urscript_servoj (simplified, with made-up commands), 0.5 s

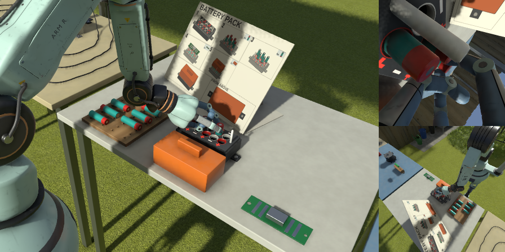R joints -1 36 129 51 -54 -4, 489 -147 67, 59 -62 -52, 33 -41 85, 23, tips 0 28 101, 14 3 144, -14 4 144. Torso joints 271. Base. Camera -210 -535 662, 66 45 -60, 60 -80 6
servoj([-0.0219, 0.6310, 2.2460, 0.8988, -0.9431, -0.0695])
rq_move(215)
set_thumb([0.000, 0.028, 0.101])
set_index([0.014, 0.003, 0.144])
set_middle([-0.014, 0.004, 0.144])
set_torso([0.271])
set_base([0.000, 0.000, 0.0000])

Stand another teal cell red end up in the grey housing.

rq_move(189)
set_index([0.024, 0.010, 0.144])
set_middle([-0.024, 0.011, 0.144])
set_base([0.000, 0.000, 0.0001])
